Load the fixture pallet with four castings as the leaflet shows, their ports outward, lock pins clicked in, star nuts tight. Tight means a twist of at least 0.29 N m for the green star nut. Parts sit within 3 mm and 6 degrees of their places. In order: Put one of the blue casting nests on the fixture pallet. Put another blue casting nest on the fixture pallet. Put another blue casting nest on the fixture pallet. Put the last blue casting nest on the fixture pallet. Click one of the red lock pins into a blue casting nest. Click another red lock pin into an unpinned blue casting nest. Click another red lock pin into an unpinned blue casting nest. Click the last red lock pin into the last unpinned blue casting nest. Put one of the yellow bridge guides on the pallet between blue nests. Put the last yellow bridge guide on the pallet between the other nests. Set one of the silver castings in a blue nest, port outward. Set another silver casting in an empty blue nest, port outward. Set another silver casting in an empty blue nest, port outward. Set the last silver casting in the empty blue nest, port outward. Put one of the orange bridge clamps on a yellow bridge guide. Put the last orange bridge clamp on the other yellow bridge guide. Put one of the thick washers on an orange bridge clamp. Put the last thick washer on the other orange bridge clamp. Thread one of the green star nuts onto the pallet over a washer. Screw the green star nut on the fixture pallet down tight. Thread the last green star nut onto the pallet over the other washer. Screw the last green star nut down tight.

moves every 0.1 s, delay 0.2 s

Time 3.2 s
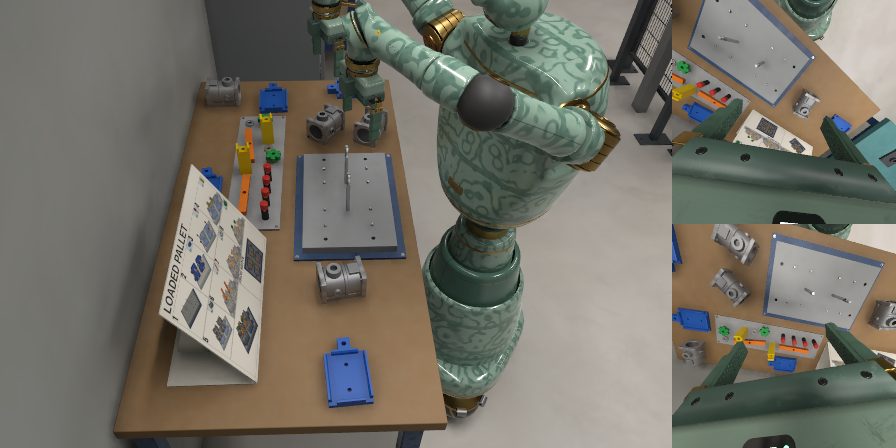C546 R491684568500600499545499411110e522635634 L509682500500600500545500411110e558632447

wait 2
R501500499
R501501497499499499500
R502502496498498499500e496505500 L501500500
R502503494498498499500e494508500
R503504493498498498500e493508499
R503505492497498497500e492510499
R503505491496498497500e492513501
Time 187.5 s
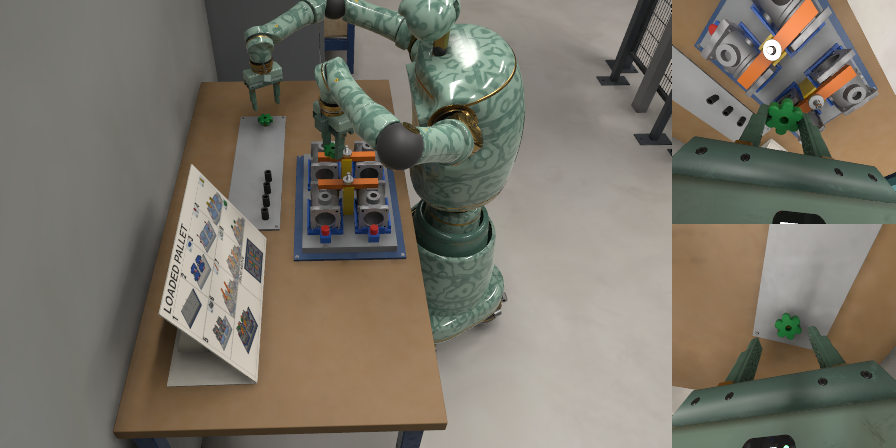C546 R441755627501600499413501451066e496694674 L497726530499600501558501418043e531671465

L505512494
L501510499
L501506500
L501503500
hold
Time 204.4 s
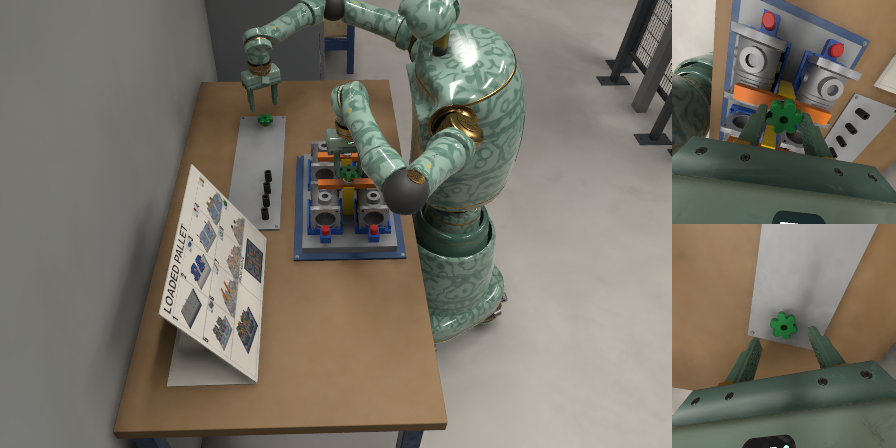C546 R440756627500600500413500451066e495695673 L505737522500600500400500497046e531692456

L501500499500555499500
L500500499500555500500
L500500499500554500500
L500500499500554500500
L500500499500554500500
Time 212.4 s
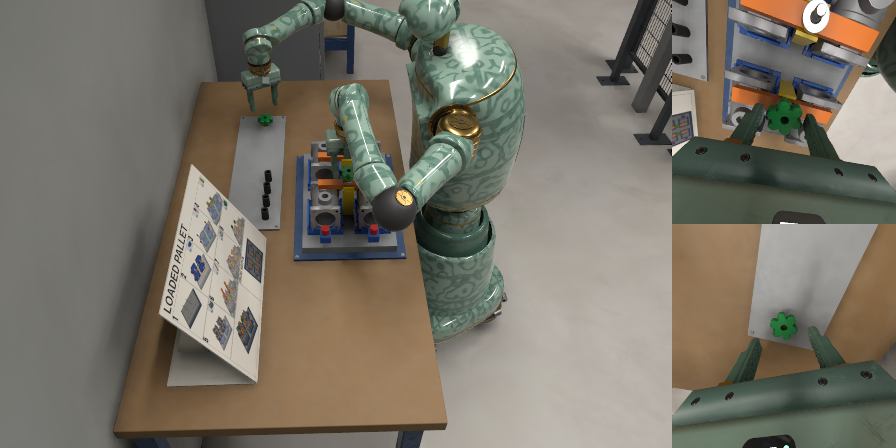C546 R440756627500600500413500451066e495695673 L505738522501600500599499511057e527703457

L501499500499445500500
L501499500499445500500
L501499500500445500500
L500500500500445500500
L501500500500445500500
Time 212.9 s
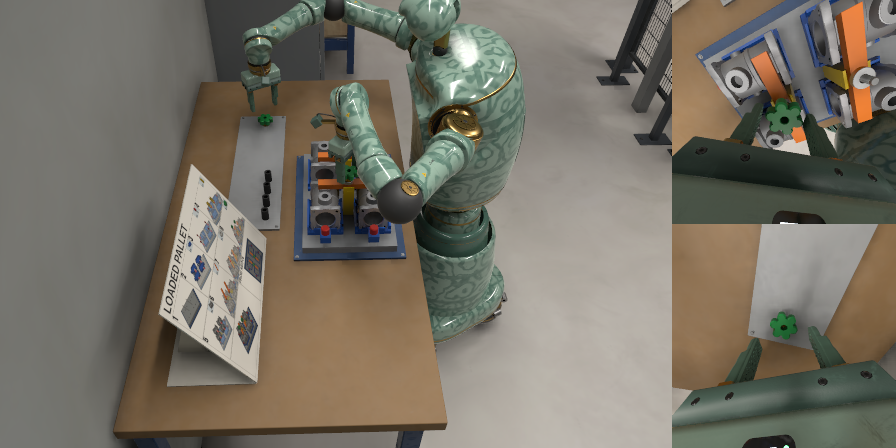C546 R440756627500600500413500451066e495694673 L505737522501600500549500587057e529697456

L501499500499445500500
L501499500499445500500
L500499501499445500500
L500499501500445500500
L500499500500444500500e507485501
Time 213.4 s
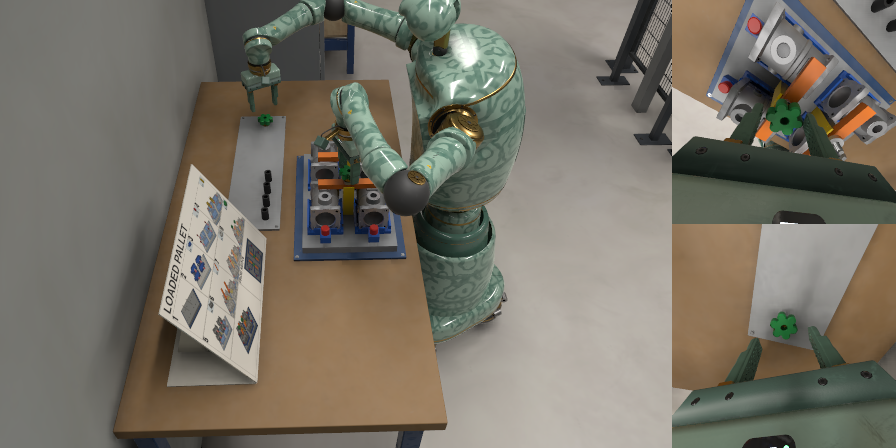C546 R440756627500600500413500451066e495694673 L505738522501600500441501581057e532689456

L501499500500445500500
L501499500499445500500
L501499500499445500500
L501499500500445500500
L501500500500445500500
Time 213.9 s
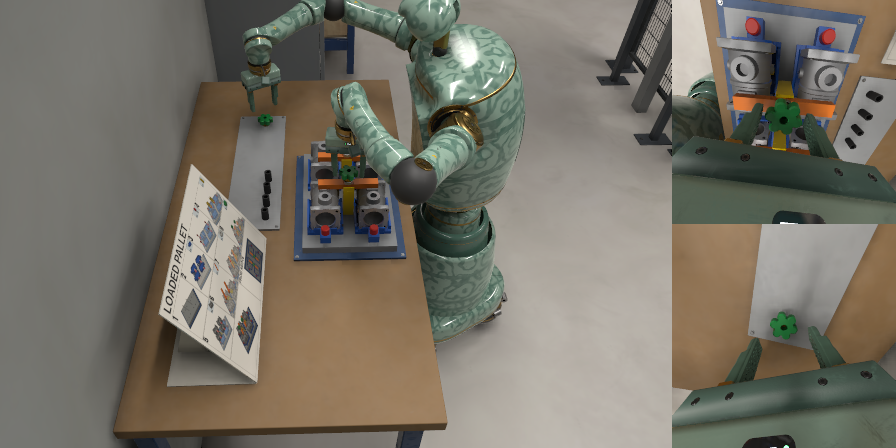C546 R440756627500600500413500451066e495695673 L505737522501600500400501499057e535683456

L500500500500445500500
L500499500500445500500
L501499500500444500500e502495502
L501499500500444500500e500500500
L501500500500445500500e500500500
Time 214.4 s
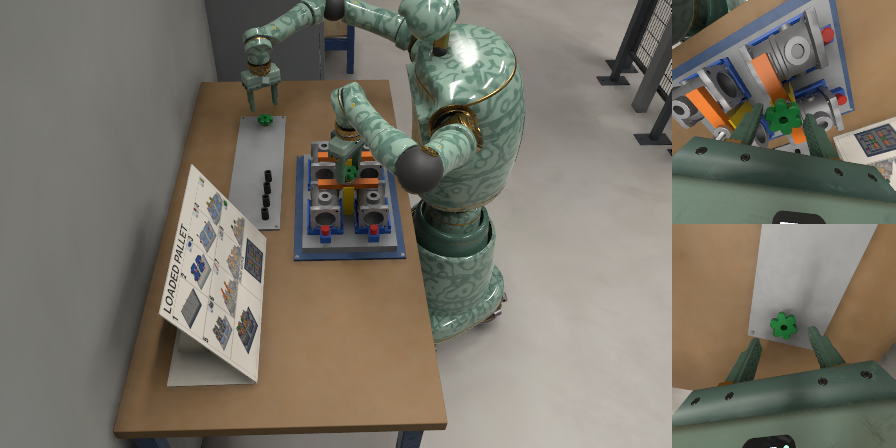C546 R440756627500600500413500451066e495695673 L505737522501600500450500413057e538677458

L500500500500445500500e500499501
L500499501500445500500e500500500
L501499500500449500500
L501500500500468500500
L501500500500488500500
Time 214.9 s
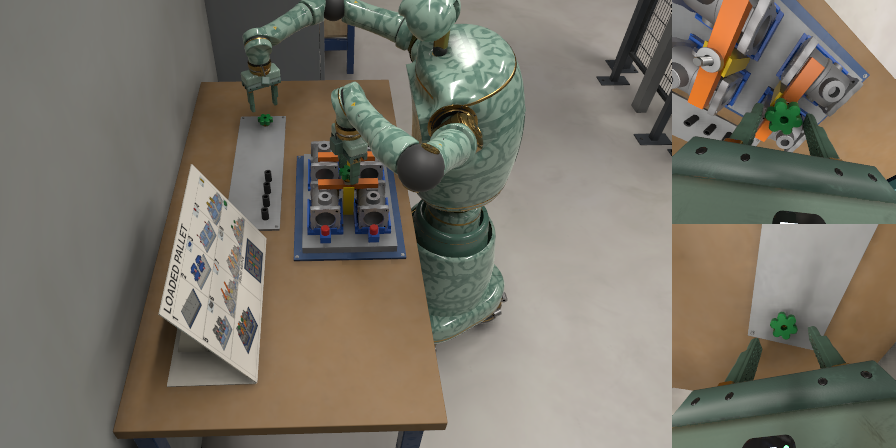C546 R440756627500600500413500451066e495695673 L505737522500600500550500414057e538677458

hold
hold
L501499500500501500460
L501499500500501500460
L500499500500500500460
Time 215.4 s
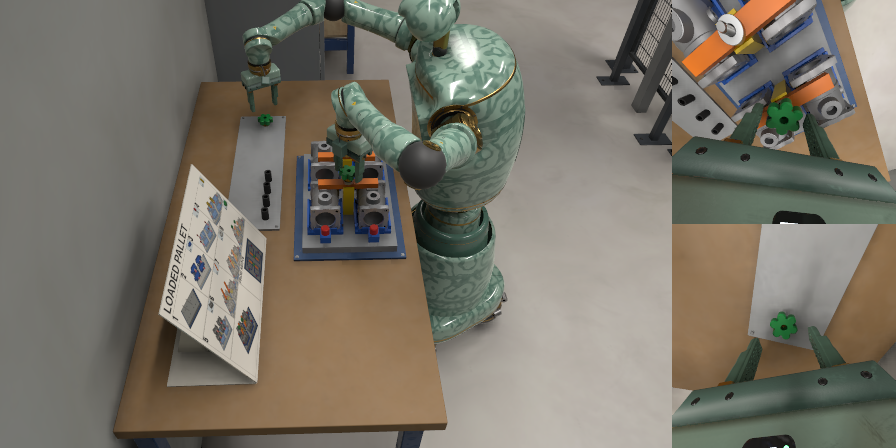C546 R440756627500600500413500451066e495695673 L505738522501600500573500432057e538675458

L501499500500500500490
L501499500500504500490
L501499500500523500490
L501500500500544500500
L501500500500553500500
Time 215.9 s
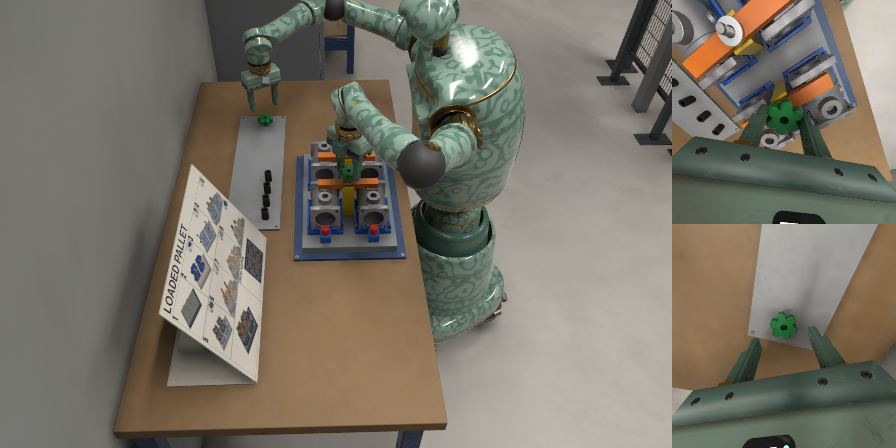C546 R440756627500600500413500451066e495695673 L505737522501600500571500430044e538676458

L501500500500555500500
L501500500500555500500
L501500500501555500500
L501500500501555500500
L501500500501555500500
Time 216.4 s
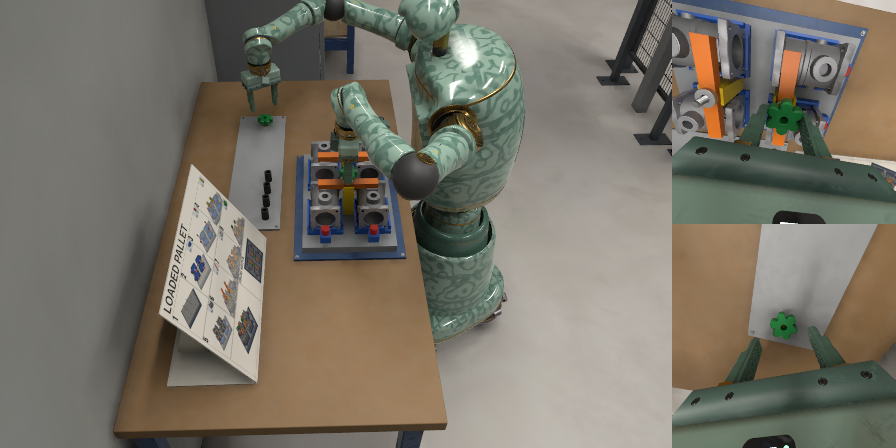C546 R440756627500600500413500451066e495695673 L505737522501600500485500401044e535682457

L501500500501555500500
L501500500501555500500
L501500500500555500500
L501500500500555500500
L501500500500555500500
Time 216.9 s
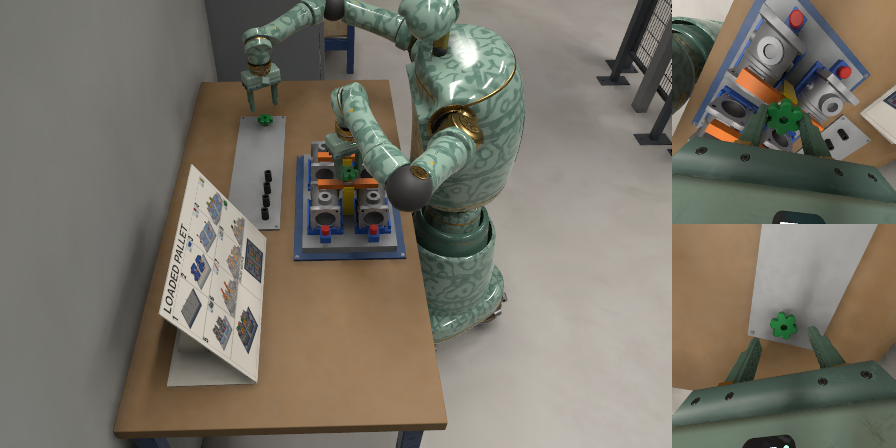C546 R440756627500600500413500451066e495695673 L505738522500600500404500473044e532690456

L501500500500555500500
L501500500500555500500
L501500500500555500500
L501500500501555500500
L501500500501555500500
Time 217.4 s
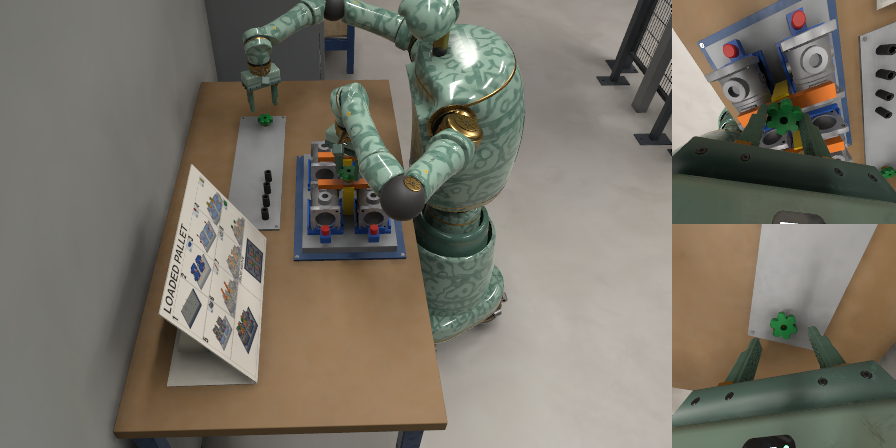C546 R440756627500600500413500451066e495695673 L505738522501600500421501562044e530695456

L501500500501555500500
L501500500501555500500
L501500500501555500500e498509500
L501500500501553500500e500503500
L501500500501544500500e502501498
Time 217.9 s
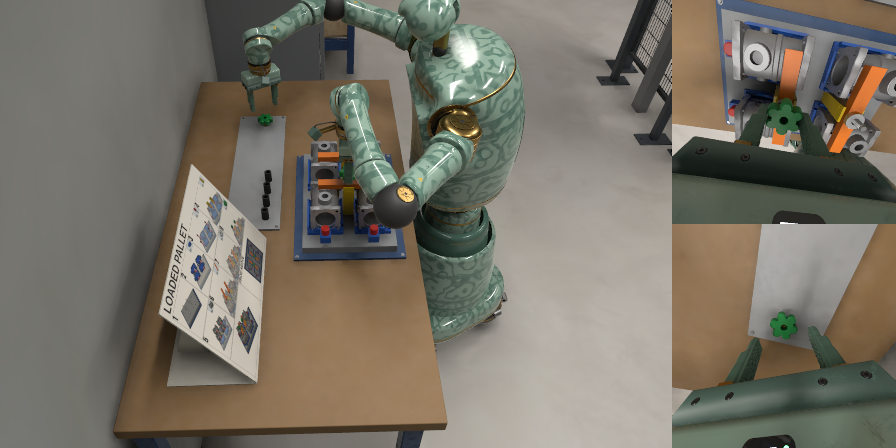C546 R440756627500600500413500451066e495695673 L505738522501600499514501599044e527702457

L501500499501534500500
L501500499501529499500e501501500
L501500499501528499500
L501500500501528499500e500501500
L501500500500527499500
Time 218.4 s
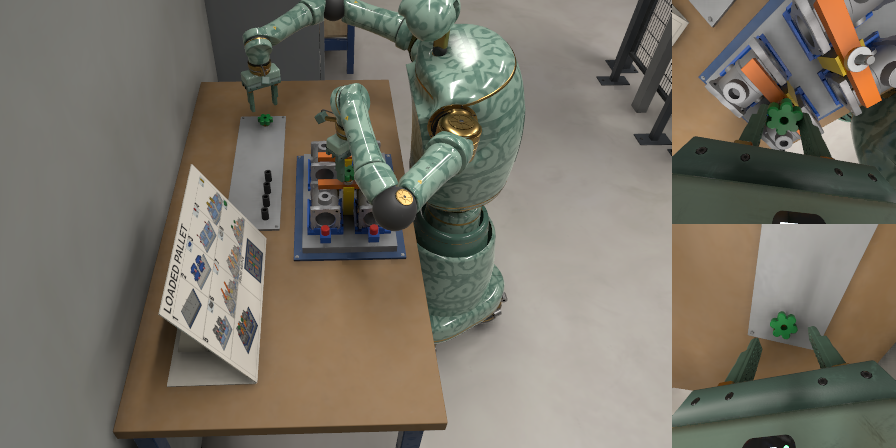C546 R440756628500600500413500451066e495695673 L505738522500600500578500562044e527703457

L501500499500518499500e500498501
hold
hold
hold
R501507500 L501500499500503499514
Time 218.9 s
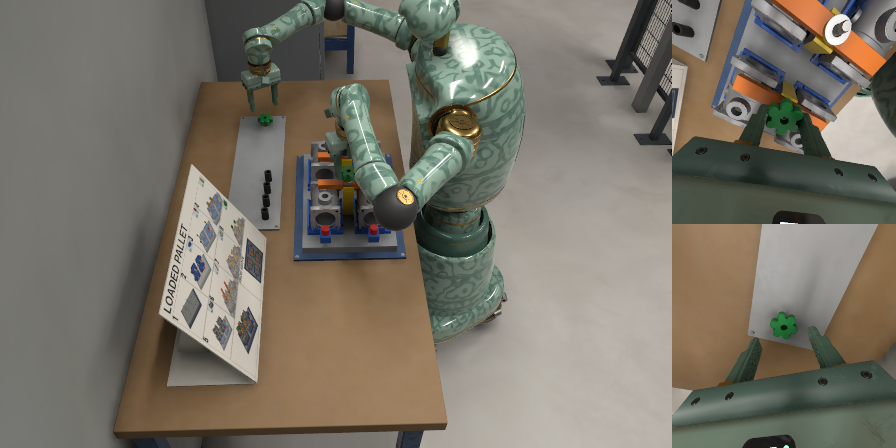C546 R440756627500600500413500451066e495695673 L505738522500600500594500533044e527703456

R501515501
R500523501
R500526500 L500498500
R501523500 L500491501
R501516500499500500500 L501483500500500500500
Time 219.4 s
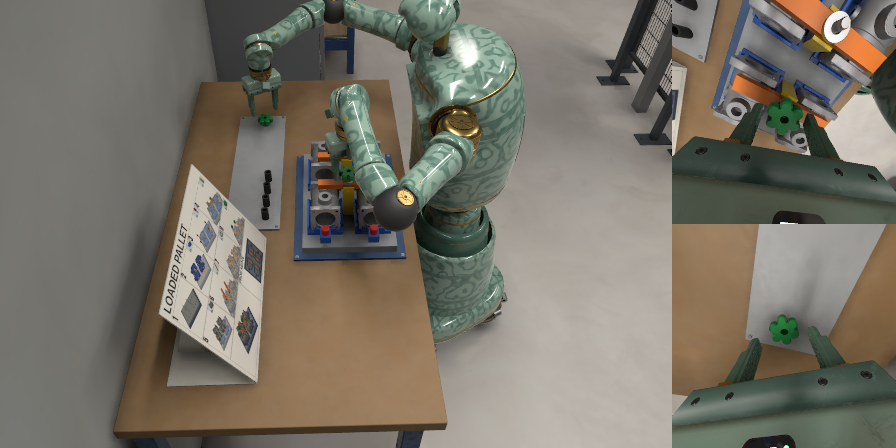C546 R440762628500600500413500451066e495698673 L505738522501600500595499531058e527703456

R501508500 L501476496500497500500e507477499
R500503500500500500460e500503500 L499472491500495500500e518465496
R501500500500500500460e500503501 L497478479500490500500e529470490
R501500500500500500460 L495489463500482500488e536490484
R501500500500500500460 L493499451500476500500e537507482
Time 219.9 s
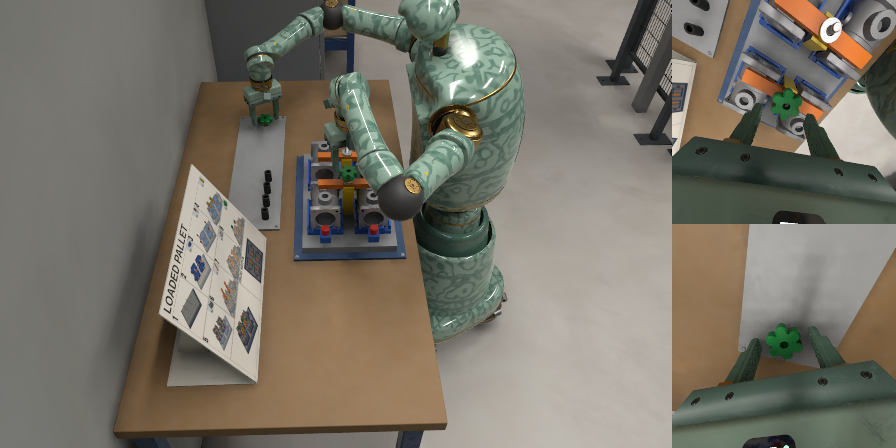C546 R440770628500600500413500451051e494703674 L504727519501600500593499536058e534690455

R500499499500500501490 L492506445500473501500e537516483
R500499500500500500490 L492508446499472501500
R500499500500500500490 L492508448499474500500
R501493499 L493506459499479500500
R502482498500499500500 L496504473499486500500
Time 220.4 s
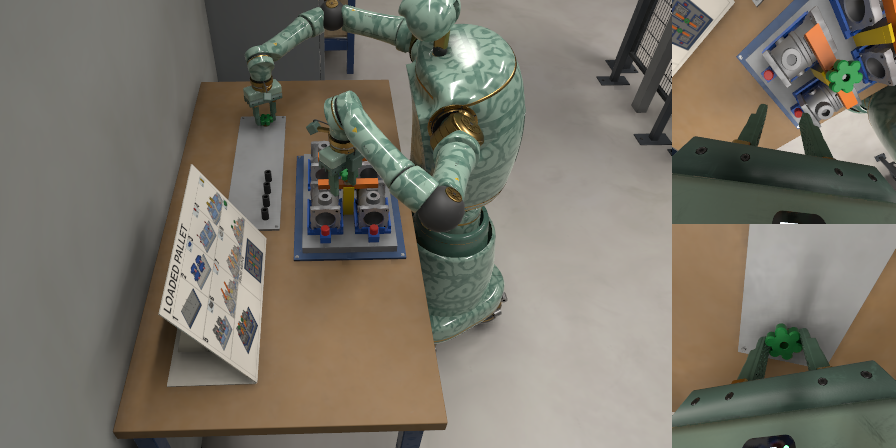C546 R440770628500600500413500451043e494703674 L500728492500600501568499574046e553697446

R510473490500493500500 L499502485499493500500
R521469476500485500500 L500501494499497500500
R531469463500478500500
R538472455500474499500
R541474453500472499500
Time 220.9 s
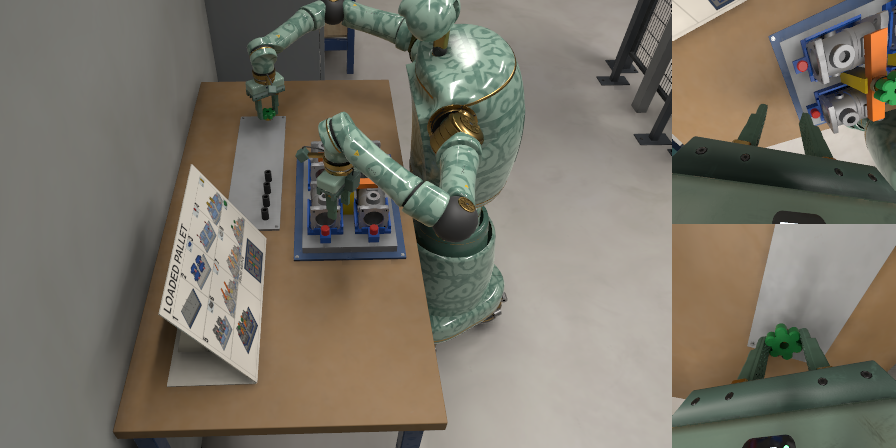C546 R444760623500600500419499442043e495697674 L498730482501600501553499585046e556700445

R541474451500471499500
R541473451500470499500
R541473451500471500500
R541473451500471500500
R541474452500471499500
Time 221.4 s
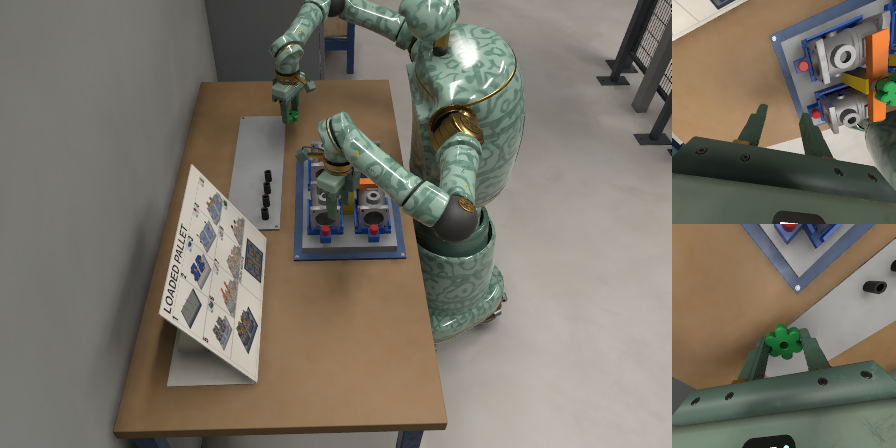C546 R465745597500600500459500409043e494686663 L498730482501600500553500585046e556700445

R541474451499471499500
R541474451499471499500
R541473452500471500500
R540474452500471500500
R535482458499475500500
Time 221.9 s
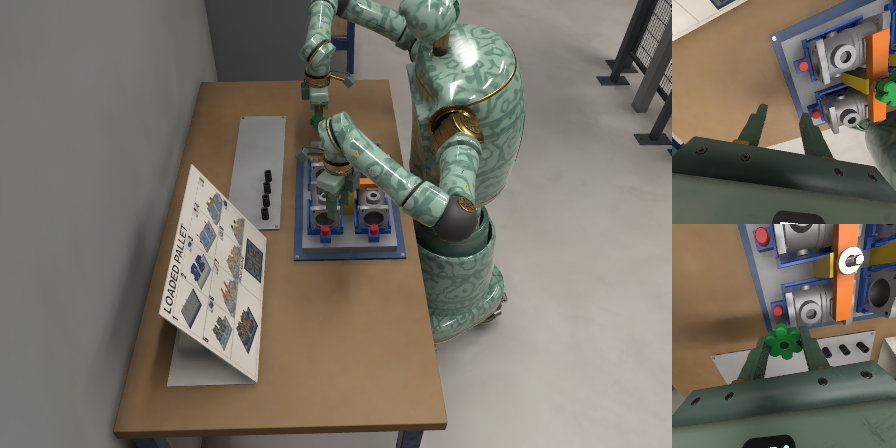C546 R487731571500600500512500401043e495676642 L498730482501600500553500585046e555699445

R528494467499481500500
R517504480499488499500
R508510491499494499500
R502511498
R500508501
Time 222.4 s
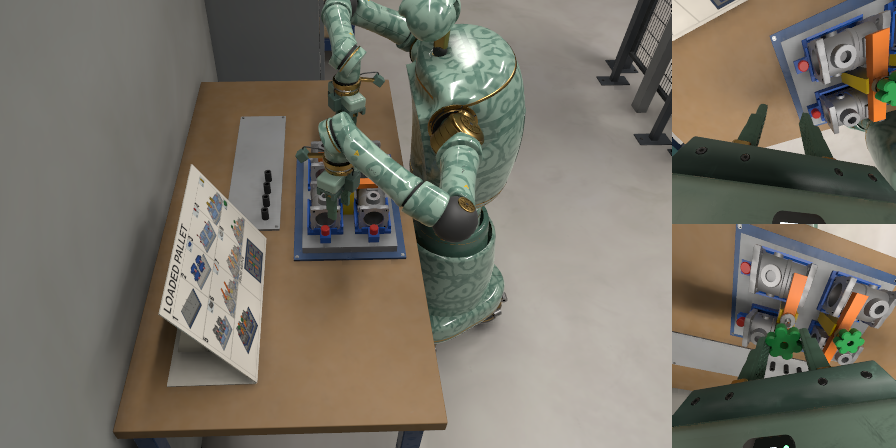C546 R504725551500600500552500415043e499672623 L498730482500600500553500585046e556700445

R500504501
R501502500
hold
hold
hold
